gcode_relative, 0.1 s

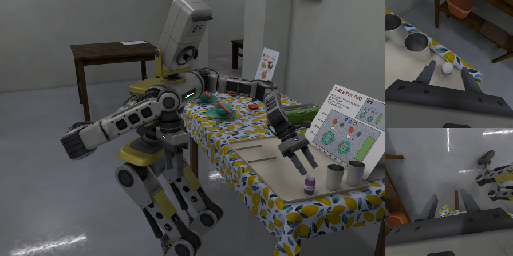R 270 -400 202, 8 -5 -100, -84 53 -9, 56. L 596 -22 99, 66 -24 -71, -34 -94 0, 62. Base. Camera 758 -1217 714, -43 82 -37, 89 46 -1

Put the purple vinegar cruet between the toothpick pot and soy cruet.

T2 G91 G1 X0.9 Y0.0 Z-12.0
